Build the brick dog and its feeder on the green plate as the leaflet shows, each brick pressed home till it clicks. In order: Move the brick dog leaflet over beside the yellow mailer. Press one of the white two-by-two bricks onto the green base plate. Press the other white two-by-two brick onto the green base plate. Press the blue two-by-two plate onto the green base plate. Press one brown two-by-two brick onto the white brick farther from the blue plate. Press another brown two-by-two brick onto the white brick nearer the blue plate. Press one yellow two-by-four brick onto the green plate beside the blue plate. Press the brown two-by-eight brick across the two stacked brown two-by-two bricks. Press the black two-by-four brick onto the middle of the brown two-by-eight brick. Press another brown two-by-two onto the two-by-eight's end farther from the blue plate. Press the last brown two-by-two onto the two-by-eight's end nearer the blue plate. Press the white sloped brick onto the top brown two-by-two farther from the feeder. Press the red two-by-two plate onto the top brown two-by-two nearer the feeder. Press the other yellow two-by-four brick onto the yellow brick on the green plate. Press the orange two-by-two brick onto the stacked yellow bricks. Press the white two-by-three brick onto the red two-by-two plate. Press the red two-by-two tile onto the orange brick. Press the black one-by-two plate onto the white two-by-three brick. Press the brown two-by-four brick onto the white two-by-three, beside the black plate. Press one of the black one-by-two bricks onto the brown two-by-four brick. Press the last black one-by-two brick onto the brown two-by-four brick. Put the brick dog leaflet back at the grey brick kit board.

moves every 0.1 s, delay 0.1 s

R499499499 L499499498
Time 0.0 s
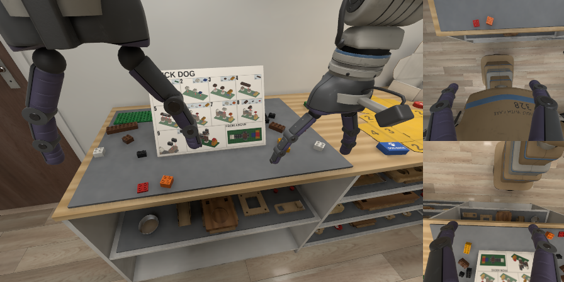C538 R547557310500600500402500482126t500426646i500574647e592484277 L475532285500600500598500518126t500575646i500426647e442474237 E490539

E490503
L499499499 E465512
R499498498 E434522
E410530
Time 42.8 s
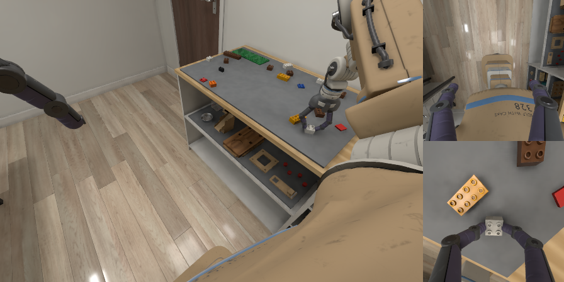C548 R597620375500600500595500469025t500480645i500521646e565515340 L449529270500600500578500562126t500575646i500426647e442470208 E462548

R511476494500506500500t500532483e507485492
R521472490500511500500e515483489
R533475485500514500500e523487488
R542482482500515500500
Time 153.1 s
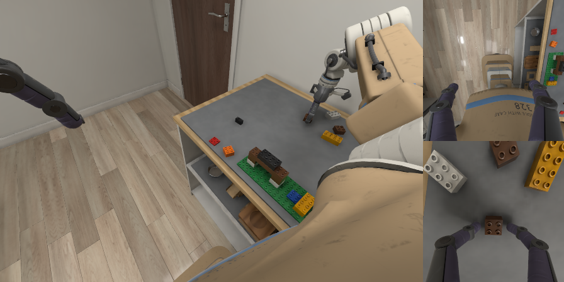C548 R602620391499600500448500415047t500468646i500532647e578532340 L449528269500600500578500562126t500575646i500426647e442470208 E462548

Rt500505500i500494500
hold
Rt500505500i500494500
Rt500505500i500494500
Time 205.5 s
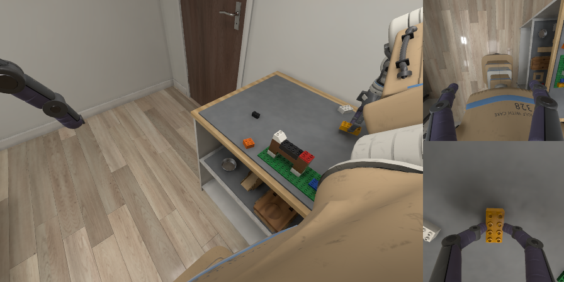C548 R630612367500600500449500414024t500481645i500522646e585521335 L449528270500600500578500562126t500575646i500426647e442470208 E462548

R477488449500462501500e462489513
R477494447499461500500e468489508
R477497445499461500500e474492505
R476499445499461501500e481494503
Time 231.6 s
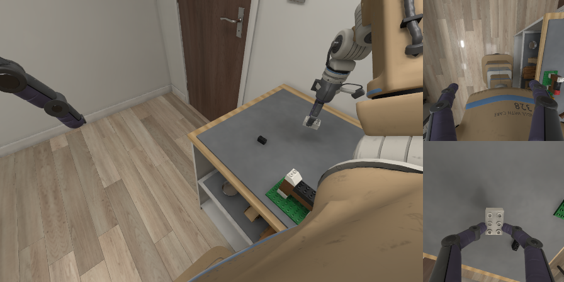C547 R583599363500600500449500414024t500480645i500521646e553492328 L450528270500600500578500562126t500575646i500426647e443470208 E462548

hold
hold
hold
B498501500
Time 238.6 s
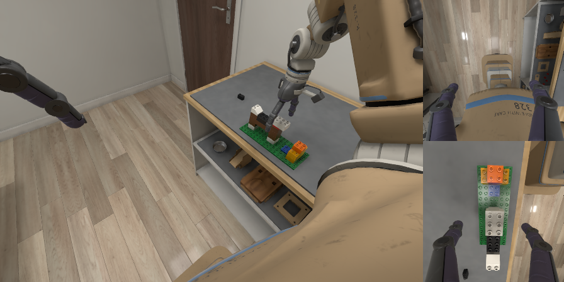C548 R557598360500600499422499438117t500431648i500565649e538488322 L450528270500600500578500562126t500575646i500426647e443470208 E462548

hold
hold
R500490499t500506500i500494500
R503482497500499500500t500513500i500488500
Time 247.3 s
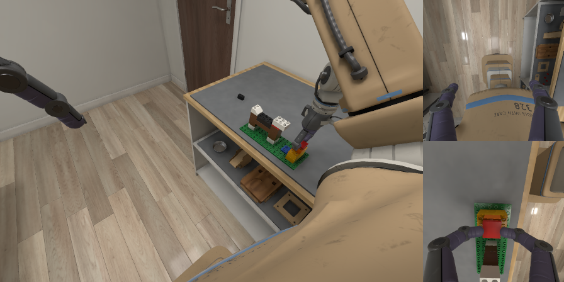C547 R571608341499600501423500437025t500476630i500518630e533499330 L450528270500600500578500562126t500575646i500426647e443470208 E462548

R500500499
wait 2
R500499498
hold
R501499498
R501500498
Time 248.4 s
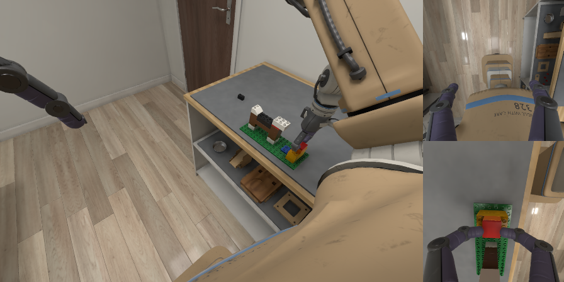C547 R571610342500600502423501437026t500476629i500518629e534501332 L450528270500600500578500562126t500575646i500426647e443470209 E462548

hold
hold
R500502498
R500498498e502497498
hold
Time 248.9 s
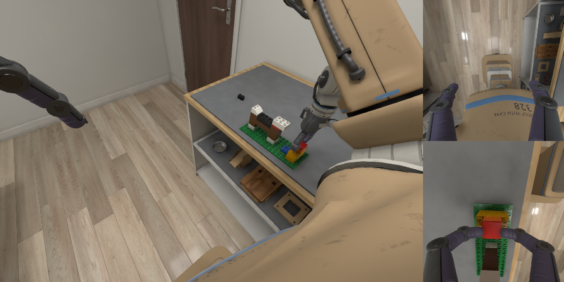C547 R571610342500600502423501437026t500476629i500518629e534500331 L450529270500600500578500562126t500575646i500426647e443470209 E462548

R500499498
hold
hold
R500499499t500506498i500492497
R500498499t500502499i500497499
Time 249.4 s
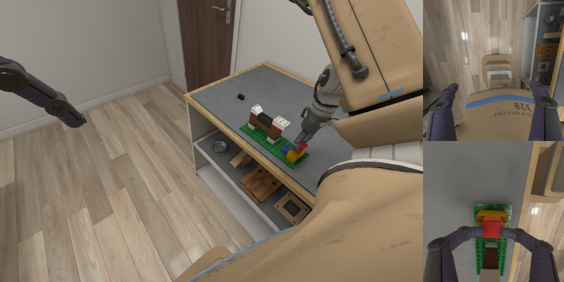C547 R571609341499600501423500437025t500476630i500518630e534500331 L450528270500600500578500562126t500575646i500426647e443470209 E462548

Rt500499500i500501500
R500497499t500496500i500503500
R503491499500498500500t500494500i500506500
R508485500500494500500t500493500i500511500
R523485505500485500500
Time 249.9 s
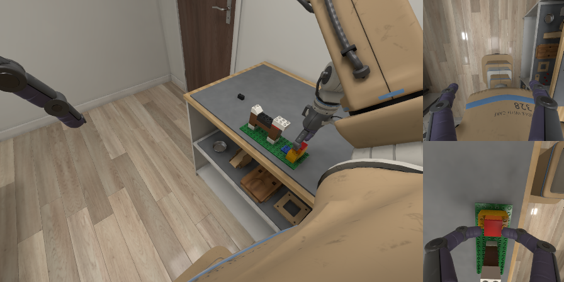C548 R572607341499600501424500435033t500472630i500522630e534499330 L450528270500600500578500562126t500575646i500426647e443470208 E462548

R539490510500477500500t500498500i500507500
R551494515500471500500
R556497516500468499500
R558499516500466499500
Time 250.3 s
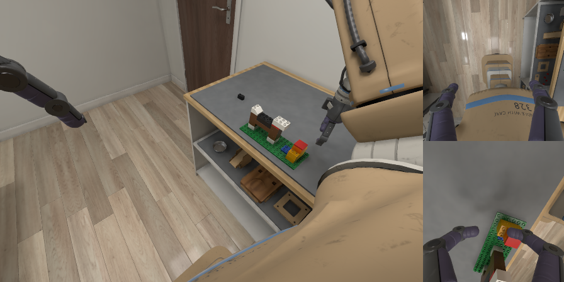C547 R589604347498600500452500412045t500468630i500530630e546499333 L450528270500600500578500562126t500575646i500426647e443470208 E462548

R558500516500466499500
R557500515501467500500
R558501516501466500500
R557502516501466499500
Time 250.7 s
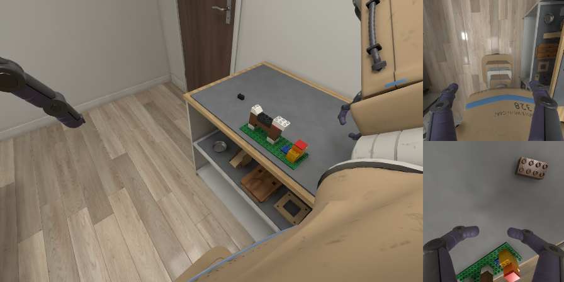C548 R617605355498600499507499400045t500469630i500530630e573509336 L449528270500600500578500562126t500575646i500426647e443470208 E462548

R557502516501467499500
R552502515502470499500
R544502512502474499500
R532501509502481499500
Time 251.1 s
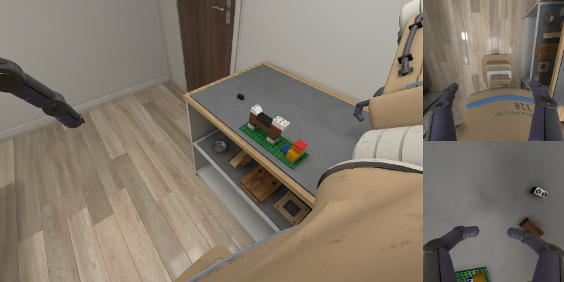C548 R639607362499600499550499413045t500469630i500530630e597522328 L449528270500600500578500562126t500575646i500426647e442470208 E462548

R521500506501488500500
R510498503501494499500
hold
hold
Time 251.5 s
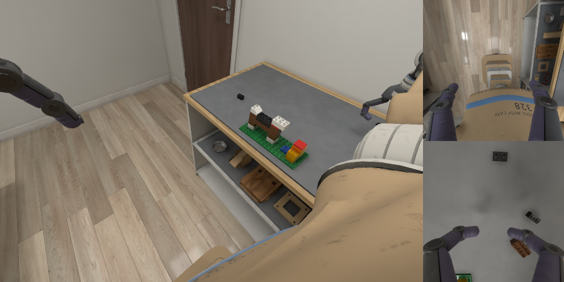C547 R645607364500600499560500420045t500469630i500530630e605528322 L449528270500600500578500562126t500575646i500426647e442470208 E462548

hold
hold
hold
hold
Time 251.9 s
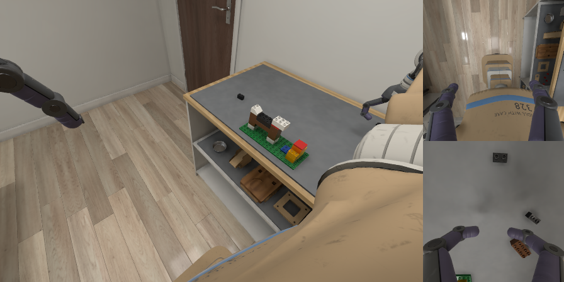C547 R645607364500600499559500420045t500469630i500530630e605528323 L449528270500600500578500562126t500575646i500426647e442470208 E462548

R498498497
hold
hold
hold
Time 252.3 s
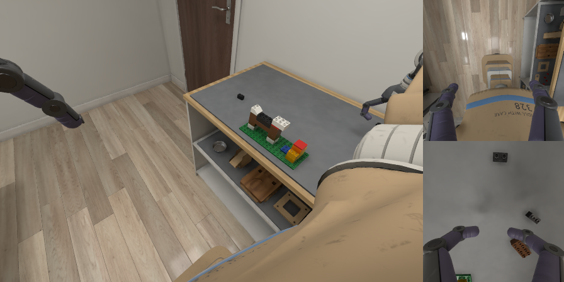C547 R645607364500600500559500420045t500469630i500530630e604528323 L449528270500600500578500562126t500575646i500426647e442470208 E462548

B499497500
B498489500
B497478501
B496467501
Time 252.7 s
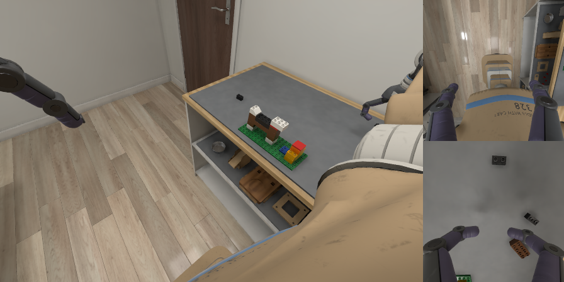C547 R646606364500600500559499419045t500469630i500530630e604528323 L450528270500600500578500562126t500575646i500426647e442470208 E462548

R501500500500500501500 B494459501
R501500500 B494455501
B494456501
B494458501
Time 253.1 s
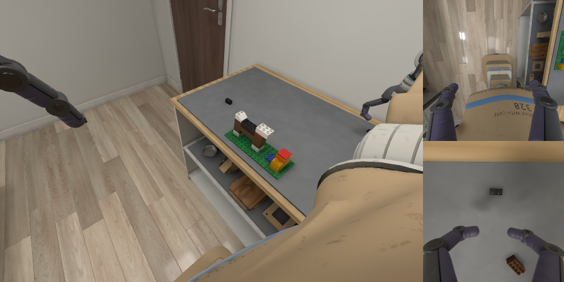C548 R645608364499600500559500419045t500469630i500530630e604528322 L449528270500600500578500562126t500575646i500426647e442470208 E462548

B495465501
B497476500
B498488500
hold
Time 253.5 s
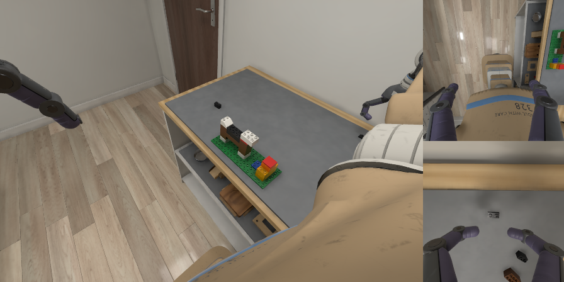C548 R644607364499600499559500419045t500469630i500530630e603528322 L448528269500600500578500562126t500575646i500426647e440470207 E462548

hold
hold
hold
hold
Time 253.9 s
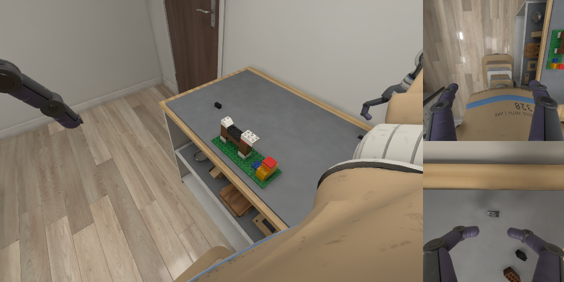C547 R645607364500600500559500419045t500469630i500530630e605528323 L449528270500600500578500562126t500575646i500426647e442470208 E462548

hold
hold
hold
hold
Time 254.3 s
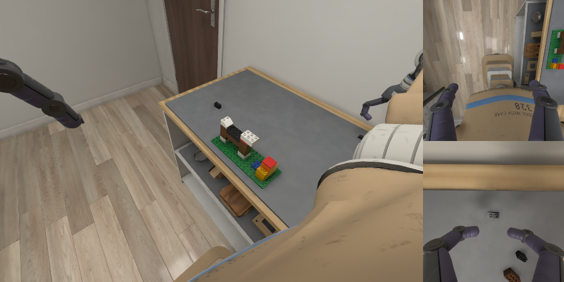C547 R645607364500600500559500419045t500469630i500530630e605528322 L449528270500600500578500562126t500575646i500426647e442470208 E462548

R499504498t500501500
R499512498
R499521498500501500500
R499528498
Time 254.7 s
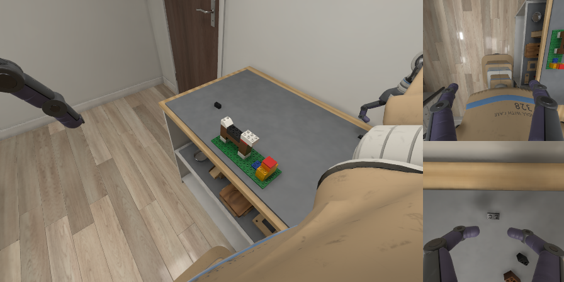C547 R645611364500600499559500419044t500469630i500530630e605530323 L449528270500600500578500562126t500575646i500426647e442470208 E462548

R499530497501501500500
R499529497
R499521498
R499513498
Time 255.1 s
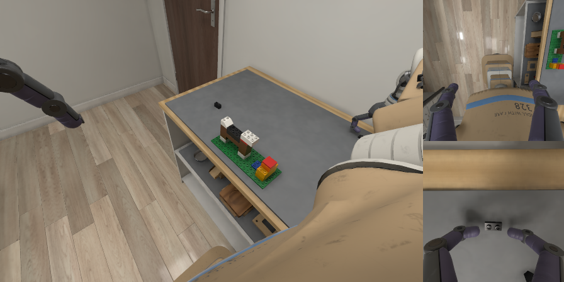C548 R645624364499600499558500419044t500470630i500530630e604537324 L449528270500600500578500562126t500575646i500426647e442470208 E462548

R499504498
R499500498i500500501
Rt500500501
Ri500499502
Rt500506501i500496502
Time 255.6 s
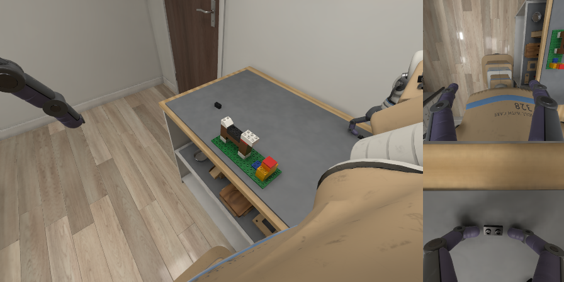C547 R645627364500600500558500419044t500470629i500530629e605538324 L449528270500600500578500562126t500575646i500426647e443470209 E462548

hold
Ri500496501
Ri500495500
Rt500503500
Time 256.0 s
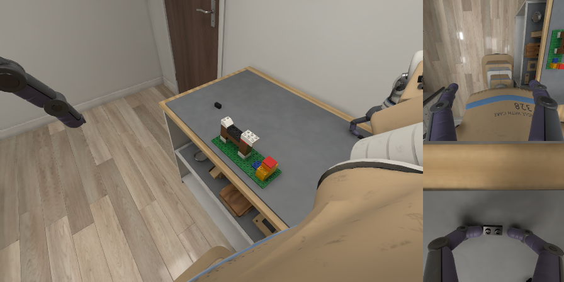C547 R645626364500600500558500419039t500474630i500530630e605538324 L449528270500600500578500562126t500575646i500426647e443470209 E462548

Ri500495501
Rt500499500i500498500
Rt500502499i500494499
Rt500505498i500490497
hold
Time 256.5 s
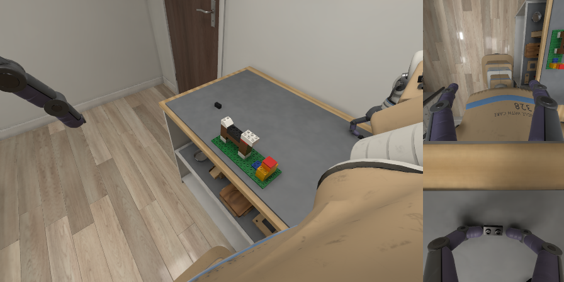C547 R645627364500600500558500419036t500474629i500527629e605538324 L449528270500600500578500562126t500575646i500426647e443470209 E462548

R500497498t500506499i500492498
R500489497500502499500i500494499
R498479497500505499500t500505499
R492465497500512500500t500506498i500493498
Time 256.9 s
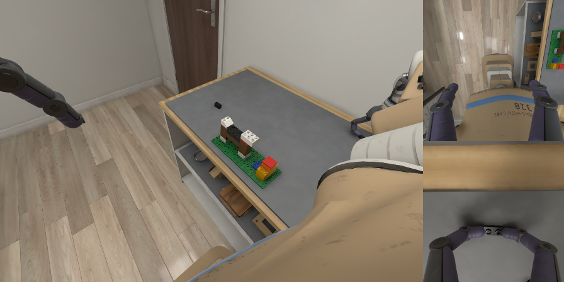C548 R645626364500600500557500418026t500478629i500521628e604538324 L449528270500600500578500562126t500575646i500426647e442470208 E462548

R487454495500519501500t500507498i500492498
R477449491500525500500
R465450488499528500500i500491497
R454457486499529500500i500489495
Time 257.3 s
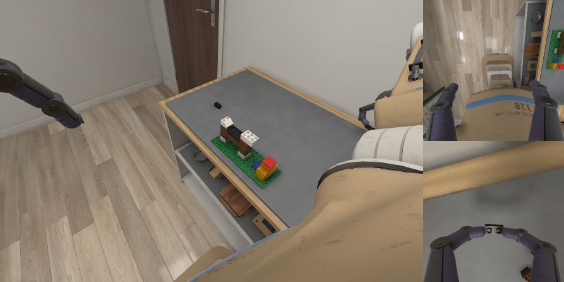C547 R638606362501600501529501404025t500480629i500522630e590517331 L449528270500600500578500562126t500575646i500426647e442470208 E462548

R447466485499529501500t500506497
R442475484499529501500
R440482483499529501500
R439488483499529501500
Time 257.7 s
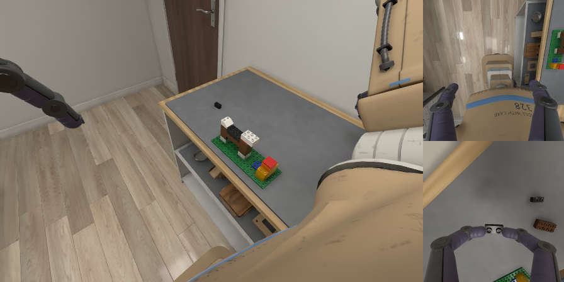C547 R616593356501600501487501401025t500479630i500521630e565502334 L449528270500600500578500562126t500575646i500426647e443470208 E462548

R437491482499529501500
R437495482499529501500e447484488
R438497482499528501500
R445499483498525501500
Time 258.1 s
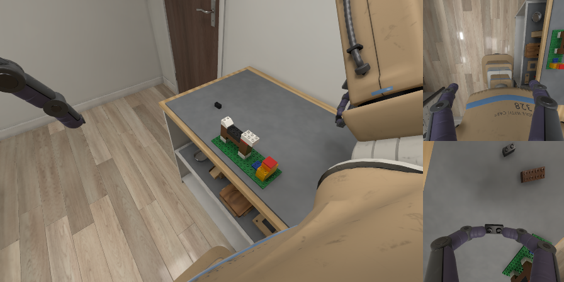C548 R593590350501600502451502413025t500479630i500521630e545496331 L449528270500600500578500562126t500575646i500426647e443470208 E462548

R452501486498522501500
R464501489499517501500
R477500492500511501500
R489499495500505501500
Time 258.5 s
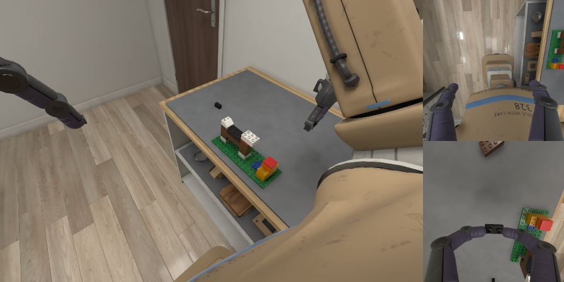C547 R572591345501600500424501435025t500479630i500521630e527494323 L450528270500600500578500562126t500575646i500426647e443470209 E462548

hold
hold
hold
hold
